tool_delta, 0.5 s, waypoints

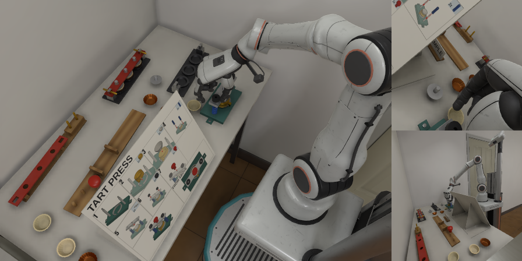R 73 860 679, 1 100 0, -100 1 -1, 31, tips 18 28 177, 22 99 178, 9 62 105, -14 57 94, -31 55 84. Base. Camera 973, 2 84 54, 100 -2 0

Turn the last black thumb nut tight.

R494459501499500500493t504507500i500499500m500500500r500500500l500500500 B500500500
